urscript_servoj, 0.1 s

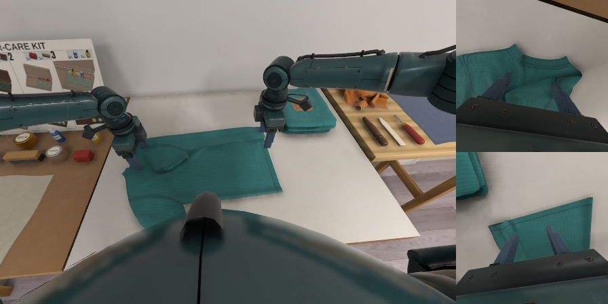R joints 91 34 -107 89 92 -74 -36, 500 -165 863, -1 1 -100, -100 1 1, 58. L joints 90 42 -114 88 90 -65 -44, 501 237 816, 2 0 -100, 100 -1 2, 84. Torso joints 379. Base. Head -6 52. Camera 105 -7 1300, 62 -6 -78, -10 -100 0
servoj([1.5882, 0.5991, -1.8594, 1.5480, 1.6068, -1.2949, -0.6214]) # right
rq_move(120) # right
servoj([1.5661, 0.7315, -1.9833, 1.5409, 1.5662, -1.1413, -0.7628]) # left
rq_move(60) # left
set_torso([0.379])
set_base([0.000, 0.000, 0.0000])
set_head([-0.0978, 0.9006])

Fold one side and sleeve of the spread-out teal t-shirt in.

servoj([1.5933, 0.6223, -1.8622, 1.6005, 1.5925, -1.2941, -0.5918]) # right
rq_move(127) # right
servoj([1.5451, 0.7245, -1.9861, 1.5290, 1.5516, -1.1226, -0.7599]) # left
set_base([0.000, 0.000, 0.0001])
